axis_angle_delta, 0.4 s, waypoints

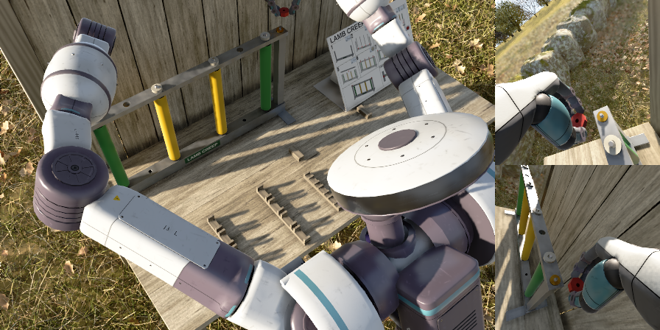R 920 -398 429, 0 0 -100, 68 74 0, 26, tips 21 35 153, 34 81 155, 9 83 154. L 853 348 427, -1 -1 -100, 14 -99 1, 26, tips 22 -34 153, 34 -80 154, 9 -81 154. Base. Camera -99 435 1326, 51 -33 -80, -58 -82 -4

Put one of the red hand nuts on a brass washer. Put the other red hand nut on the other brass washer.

right position: 0.1 1.3 -0.5; rotation: -0.01 0.03 1.00 2.1; gripper: 1.1; thumb: 0.1 1.3 -0.3; index: -0.1 -0.7 -0.2; middle: 0.0 -0.6 -0.2
left position: 1.2 0.4 -0.2; rotation: 0.28 -0.22 0.94 1.3; gripper: 1.1; thumb: 0.1 -1.3 -0.3; index: -0.1 0.5 -0.1; middle: 0.0 0.6 -0.2
base: 0.0 0.0 0.0
